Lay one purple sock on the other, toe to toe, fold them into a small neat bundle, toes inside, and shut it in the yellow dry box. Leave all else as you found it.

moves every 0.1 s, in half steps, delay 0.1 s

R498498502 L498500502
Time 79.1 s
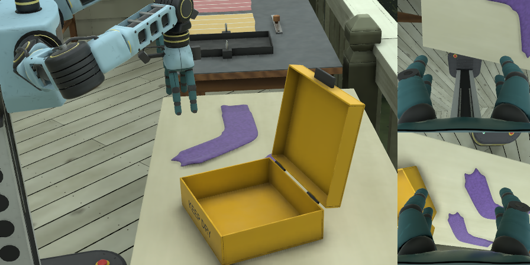C525 R479646609500600500480500598112t519434631i519566631m481566631r481434631e430604551 L469646688500600500519500402112t519566631i519434631m481434631r481566631e433601755

B503500496
B510499485
B520497471
B529496457
B537495445
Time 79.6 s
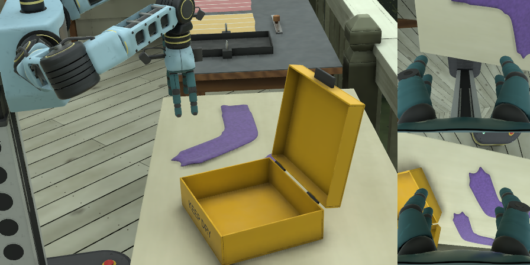C525 R481645601500600500488500599112t519434631i519566631m481566631r481434631e429604547 L478646681500600500512500401112t519566631i519434631m481434631r481566631e448601750

B543493436
B547492430
B548492427
B548492428
B546492431
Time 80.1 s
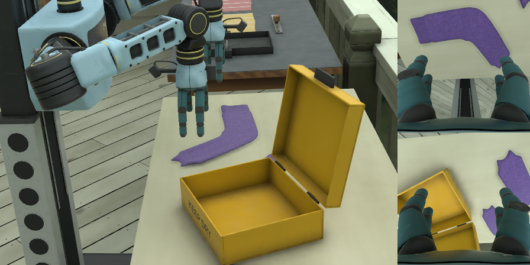C525 R487646573500600500514500599112t519434631i519566631m481566631r481434631e422604534 L504646651500600500486500401112t519566631i519434631m481434631r481566631e493601726

B542493438
B535495448
B526496460
B517497474
B508499489
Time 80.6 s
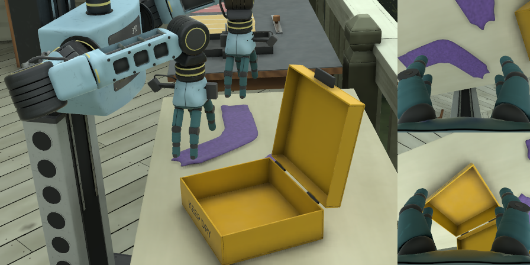C525 R487646554500600500531500595112t519434631i519566631m481566631r481434631e416604528 L517646628500600500469500405112t519566631i519434631m481434631r481566631e517601705

hold
hold
hold
hold
hold
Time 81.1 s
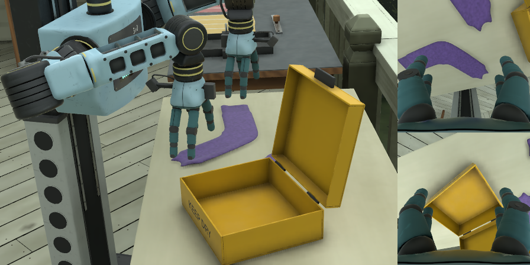C525 R486645553500600500532500595112t519434631i519566631m481566631r481434631e416604527 L517646627500600500468500405112t519566631i519434631m481434631r481566631e520601702

hold
hold
R507502517500486500500t500504500i500496500m500496500r500504500 L508502510t500495500i500505500m500505500r500495500
R518506534500470500500t500512500i500488500m500488500r500512500 L523508518500498500500t500488500i500512500m500512500r500488500
R536514561500444500500 L547518533t500488500i500512500m500512500r500488500
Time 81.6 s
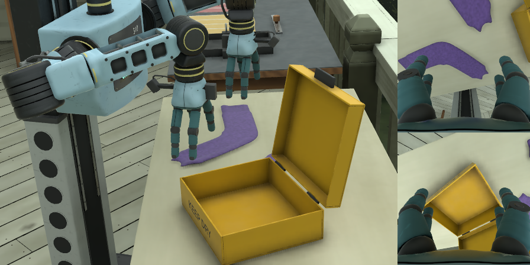C525 R487646554500600500528500596111t519436631i519564631m481564631r481436631e416603527 L518646627500600500468500405111t519563631i519436631m481436631r481564631e520601702

R550518586500422500500t500511500i500489500m500489500r500511500 L567526544500496500500t500489500i500511500m500511500r500489500
R563524606500402498500t500511499i500490499m500490499r500510499 L584530555t500489500i500511500m500511500r500489500
R569526618500390498500t500511500i500489500m500489500r500511500e608464535 L591534561500494500500t500489500i500511500m500511500r500489500
R572528622502384498500t500511500i500489500m500489500r500511500e616470547 L595534561t500489500i500511500m500511500r500489500
R572530624502384498500t500512500i500488500m500488500r500512500e618478555 L595536561500494498500t500489500i500511500m500511500r500489500
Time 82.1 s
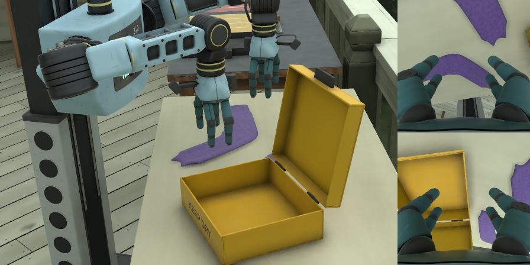C525 R499650572499600499468500595076t519455631i519547631m481547631r481453631e432597531 L533652636499600500471500404076t519545631i519453631m481453631r481547631e521605710

R572530624502384498500t500512500i500489500m500489500r500511500 L595536561500494498500t500489500i500511500m500511500r500489500
R572530624502384498500t500505500i500490500m500490500r500510500 L595536563500494498500t500495500i500511500m500511500r500489500
R572530624502382498500t500504500i500495500m500495500r500505500 L595536563500494498500t500495500i500505500m500505500r500495500
R574530625503382496500t500501500i500499500m500499500r500501500 L595534561498494498500t500497500i500505500m500505500r500495500
R572530624503382496500t500506499i500494499m500494499r500506499 L595534561498494498500t500494499i500507499m500507499r500493499
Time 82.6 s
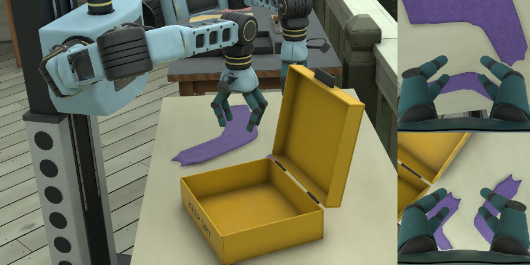C525 R514657598498600499408499540052t519466631i519534631m481534631r481466631e457595544 L553659649499600500475500403051t519534631i519466632m481466632r481534631e520610718

R572530622503384496500t500501500i500499500m500499500r500501500 L595536561500494498500t500499500i500501500m500501500r500499500
R570532610503392496500t500504499i500492499m500493499r500507499 L595536561500494498500i500501500m500501500r500499500
R571538594503406496500t500498500i500501500m500501500r500499500 L595536559t500501500i500499500m500499500r500501500
R569548561503430496500i500501500r500499500 L590538556500496498500
R566558528501456496500m500502500r500498500 L580542551500496498500
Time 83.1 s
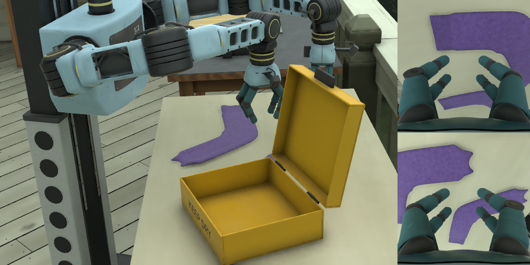C525 R529664620499600500406499465044t519469631i519530631m481530631r481470631e475602564 L574667662499600499479499402046t519531631i519469631m481469631r481531631e521614718

R563564497501476496500 L563548537501496496500
R558566482 L542552526
R547554478 L522544512
R532540481 L507532505
R519522487 L500516500
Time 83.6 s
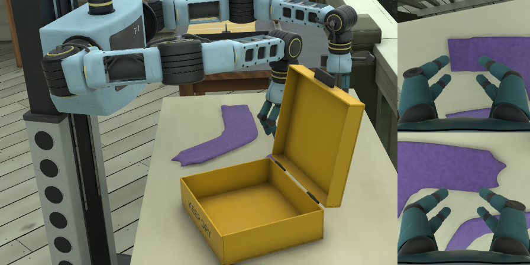C525 R542677620499600500413499451048t519468631i519532631m481532631r481468631e481611574 L585677669500600500481500402046t519531631i519469631m481469631r481531631e522619713

R507510493
hold
hold
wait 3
R496498497
R494496497 L494496499
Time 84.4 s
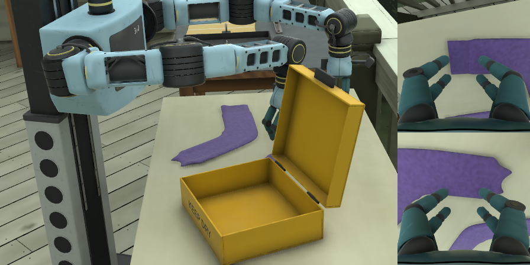C525 R543679619500600500413500451048t519468631i519532631m481532631r481468631e481613575 L585679669500600500481500402046t519531631i519469631m481469631r481531631e522620713

hold
hold
hold
L496502499
L496520497
L497542493500498500500
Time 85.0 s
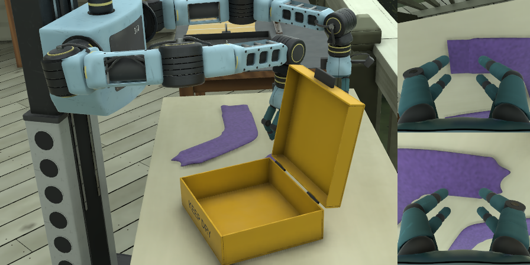C525 R543678619500600500413500451048t519468631i519532631m481532631r481468631e481612574 L585679669500600500481500402046t519531631i519469631m481469631r481531631e522619714

L497554493
R498500500 L499554496
L496542497
L496528499500500500500
L496516499
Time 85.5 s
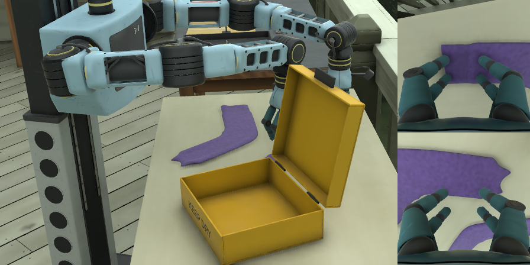C525 R543679619500600500413500451048t519468631i519532631m481532631r481468631e481612574 L585688668500600500481500402046t519531631i519469631m481469631r481531631e522624712

L496510499
L498506500
Lt500497500i500503500m500503500r500498500
L496504497t500494500i500509499m500509499r500491499
L495504495t500487497i500520495m500520495r500480495
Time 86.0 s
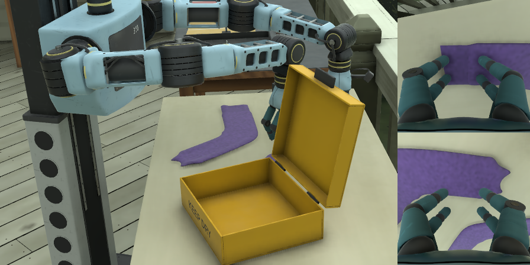C525 R543679619500600500413500451048t519468631i519532631m481532631r481468631e481613574 L585689668500600500481500402046t519531631i519469631m481469631r481531631e522624711

L495504491t500480494i500531489m500531489r500469489
L495502491t500477492i500533486m500533486r500467486
L495500491t500484495i500522491m500522491r500478491
L493498491t500493499i500507499m500511497r500489497
L493500491t500496501i500503501m500508499r500492499
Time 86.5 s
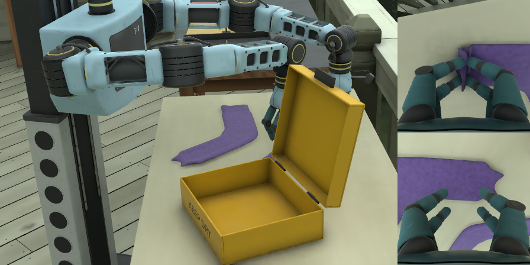C525 R543679619500600500413500451048t519468631i519532631m481532631r481468631e481613574 L585689667500600500481500402001t519512626i519495624m481491626r481509626e522624710

L493502491t500495500i500504500
L495504491m500509497r500491497
L495504491t500494498i500507498m500511496r500489496
L495504491t500491497i500511496m500515494r500486494
L495504491t500489496i500514494m500518492r500483492
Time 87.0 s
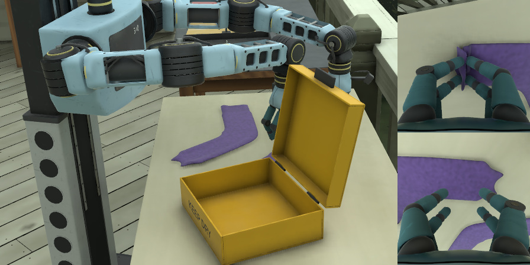C525 R543678619500600500413500451048t519468631i519532631m481532631r481468631e481612574 L584689665500600500481500402002t519511628i519493626m481490628r481508628e522624709

Lt500484492i500521488m500525485r500476485
Lt500483491i500523487m500526484r500474484
L496504497m500527484
Lt500482491
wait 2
L499498508
L501494518
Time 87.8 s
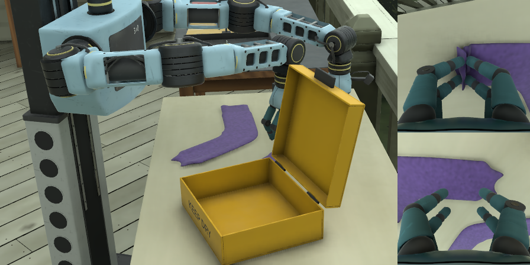C525 R543678619500600500413500451048t519468631i519532631m481532631r481468631e481613574 L584689664500600500481500402000t519510629i519494627m481491628r481508628e522624709

L504490537
L507490552i500523486
L508492560
L508494560r500473483
L506496548
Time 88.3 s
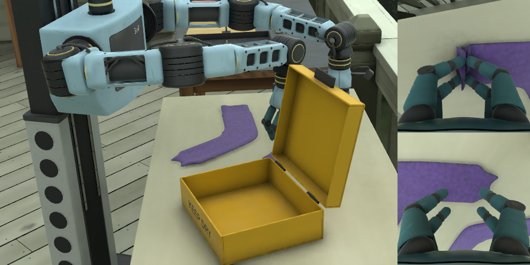C525 R543679619500600500413500451048t519468631i519532631m481532631r481468631e481612574 L585688671500600500481500402000t519511629i519494627m481491629r481508628e522624714

L504496533
L500498520m500527483
hold
hold
L498498500
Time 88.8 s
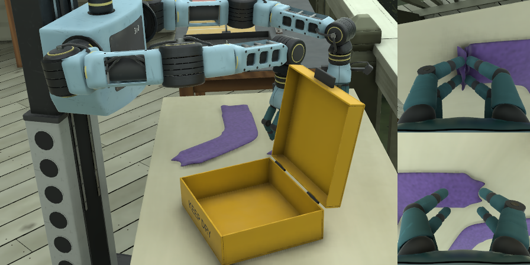C525 R543679619500600500413500451048t519468631i519532631m481532631r481468631e481612574 L587688678500600500481500402000t519511629i519494627m481491629r481508628e521624718

hold
hold
hold
L496498499
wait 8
R496512499
R494536501500502500500
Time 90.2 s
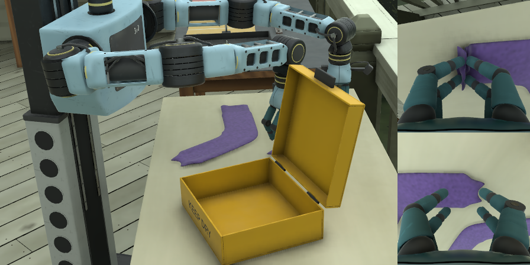C525 R543679619500600500413500451048t519468631i519532631m481532631r481468631e481612574 L587688679500600500481500402000t519511629i519494627m481491629r481508628e521624718

R491552503
R494556501
R494546501
R496532499500500500500
R496520499
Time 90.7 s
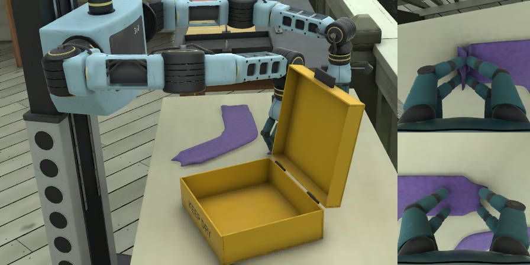C525 R543688620500600500412500452048t519468631i519532631m481532631r481468631e482617575 L587688679500600500481500402000t519511629i519494627m481491629r481508628e521624718

R496514499
R496512499
R496508499t500501501i500499501m500499501r500501501
R498506500t500504500i500494500m500494500r500506500
R500504500t500511498i500483497m500483497r500517497
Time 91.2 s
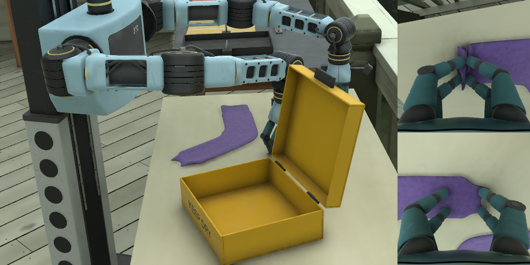C525 R542689620500600500412500452048t519468631i519532631m481532631r481468631e482618575 L586688679500600500481500402000t519511629i519494627m481491629r481508628e521624718

R502506502t500519495i500471491m500471491r500529491
R504504503t500524492i500466486m500466486r500534486
R504502503t500520494i500473488m500473488r500527488
R504498501t500509499i500490497m500490497r500511497
R504500503t500503501i500498502m500495500r500506500
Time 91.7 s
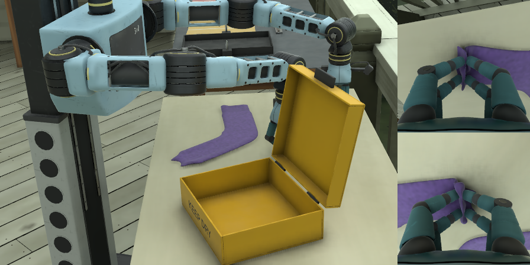C525 R544690620500600500412500452000t519488626i519504623m481508625r481491625e482618576 L587688679500600500481500402000t519511629i519494627m481491629r481508628e521624718

R504502503t500501502i500501503m500498502r500502502
R504504503i500502502m500499501r500501501
R506504503t500499502i500503503m500500502r500499502
R506504503t500500501i500499501m500498500r500502500
R506504503i500500501m500498500r500501501
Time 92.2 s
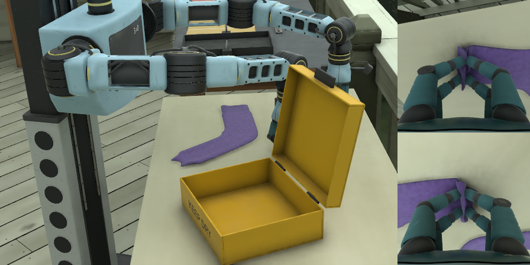C525 R545689621500600500412500452002t519490628i519508627m481509628r481491628e483619578 L586687679500600500481500402000t519511629i519494627m481491629r481508628e521624718

R506506503t500504499i500492497m500491497r500507497
R504506503t500506498i500490495m500488495r500510495
Rt500512495i500480490m500479489r500519490
R500504500t500515493i500476486m500475485r500524486
R500504500t500516492i500475485m500474484r500525485
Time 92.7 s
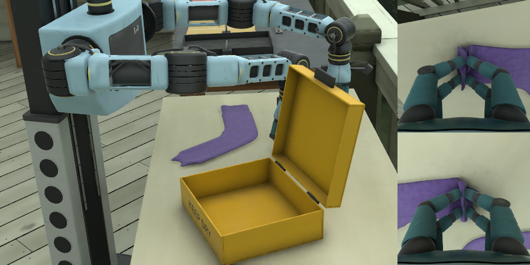C525 R546689622500600500412500452000t519491628i519507628m481508628r481492628e483619580 L586688679500600500481500402000t519511629i519494627m481491629r481508628e521624718

Ri500475484r500526484
Rm500473483
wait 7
R498490500 L498486500
R498472500 L498470500
R498442500 L498440500
R496416499 L496416499
R494400499 L494402499
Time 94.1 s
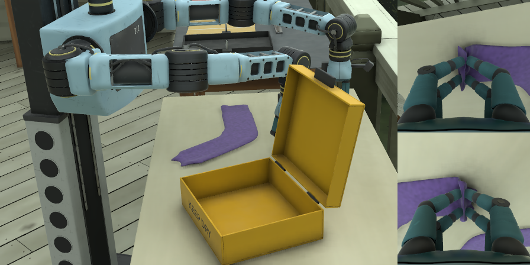C525 R547686622500600500412500452000t519491628i519507628m481508629r481492628e483617580 L587684679500600500481500402000t519511629i519494627m481491629r481508628e521622718

R496396497 L494402499
R496414499 L496422499
R498436500 L498446500
R498464500 L498470500
hold
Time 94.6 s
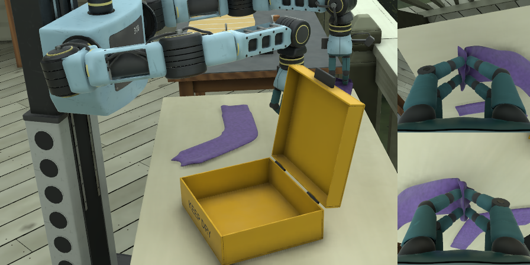C525 R546666622500600500412500452000t519491628i519507628m481508629r481492628e482608579 L587666679500600500481500402000t519511629i519494627m481491629r481508628e521614718

L496494499
hold
hold
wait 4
R484500497 L482500501500498500500
R468500496500498500500 L463500502500496500500
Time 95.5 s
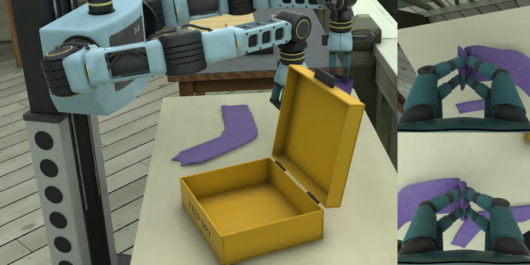C525 R546665622500600500412500452000t519491628i519507628m481508629r481492628e482608580 L587665679500600500481500402000t519511629i519494627m481491629r481508628e521614718

R442498496500496500500 L433498502502492500500
R418498496502494500500 L404498506502490500500
R397498494502492500500 L379498505500488500500
R388500493502492500500 L367500507500486500500
R382500492500490502500 L361500508500486502500
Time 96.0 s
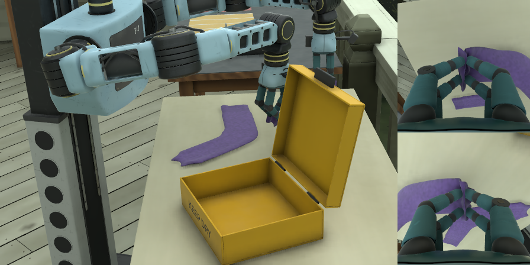C525 R533665621501600500414501449000t519491628i519507628m481508629r481492628e477605565 L570665679501600500487501401000t518511629i519494627m481491629r481508628e515615736

R382500492500490502500 L359500508500486502500e459498570
R381500493500490502500 L359500508499486504500
R381500493500490502500 L359500508499484504500
R381502493499490504500e461484455 L361504508501484504500
R387508495499492504500e466490462 L367508507501486504500
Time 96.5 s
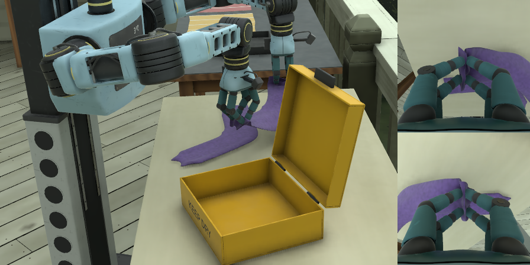C525 R511665620502600500417501444000t519491628i519507628m481508629r481492628e470602555 L545665681502600500497500400000t518511629i519494627m481491629r481508628e508615748

R403522495499494504500e475500469 L387520507502488502500
R423536497500494502500e485510479 L410536507
R447554501 L438552507
R464564506 L458564507499498504500
R470564509 L470564509500498502500
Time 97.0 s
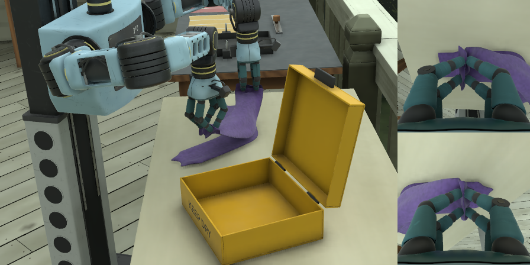C525 R492672619501600500420501440000t519491628i519507628m481508629r481492628e466603549 L522672682501600501504501400000t518511629i519494627m481491629r481508628e501618756

R472560509 L472562511
R472554509 L472554511
R474550510 L474548510
R478538508 L478536508
R483528505m500473484 L484526507r500474484
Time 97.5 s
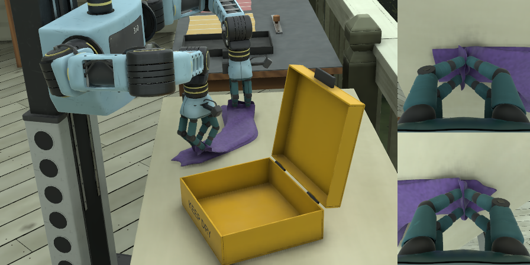C525 R487683621500600500420500439000t519491628i519507628m481508629r481492628e468608550 L517683684500600501505501400000t518511629i519494627m481491629r481508628e499621757

R482514499t500510496i500483491m500481490r500517491 L488514512t500488494i500515492m500519489r500482490
R479506492t500498500i500499499m500498498r500501499 L491506517t500500499i500499501m500503499r500498499
R478502488t500482503i500519503m500518502r500482503 L494502521t500515502i500481504m500484502r500517503
R476500486t500488503i500514503m500513502r500487503 L496500524t500510502i500484504m500488502r500513503
R476500486t500478502i500525502m500525502r500474502 L496500524t500522502i500473503m500475502r500526502
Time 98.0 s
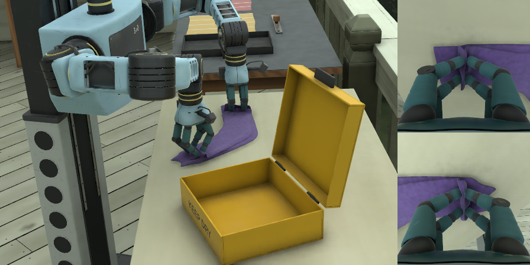C525 R484687621500600500421500439005t519487629i519509628m481510629r481490629e468609550 L515687687500600500505500400006t518513629i519492628m481489629r481510629e496622760

R478498486i500517501m500517501r500483501 L496498522t500513501i500483502m500484501r500516501
R486482489t500490500m500512500r500488500 L495480515i500489500m500489500r500511500
R491464494m500505500 L497462508i500496500
R498456502503500496500 L496456497496500499500m500499500
R499460506505500495500e489478496 L493460493492500501500
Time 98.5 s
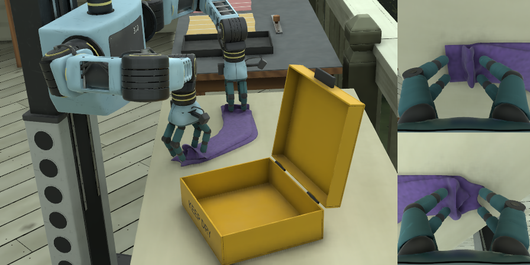C525 R480684619500600500420501439050t519467631i519533631m481533631r481467631e465608547 L515684691501600500505500400049t518533632i519468631m481468631r481532631e491621763

R499474506505500495500 L493474493
hold
hold
hold
hold
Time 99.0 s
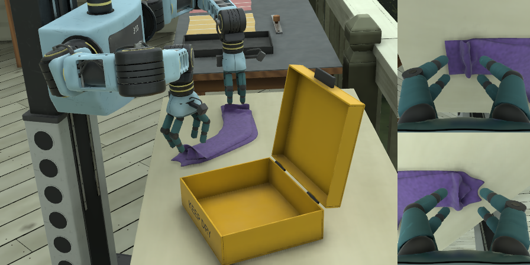C525 R480679620503600503421504439051t519467631i519533631m481533631r481466631e463605546 L514679690500600497505497400049t518533632i519468631m481467631r481533631e489620764

hold
hold
L500500500
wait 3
R498502500 L498502500
R500520500 L498518498
R502540502 L499538496
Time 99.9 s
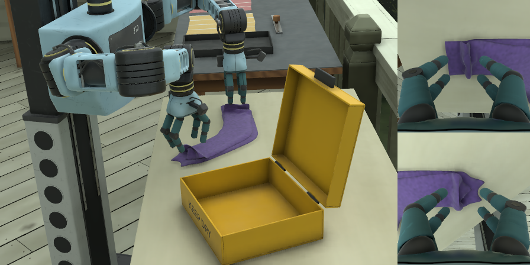C525 R480679620503600503421504439051t519467631i519533631m481533631r481466631e463605546 L514680690500600497505497400049t518533632i519468631m481467631r481533631e490620764

R502550502 L499548496498500500500
R500550502 L498548498
R498538500 L498530500
R496526499 L496512501
R498514500
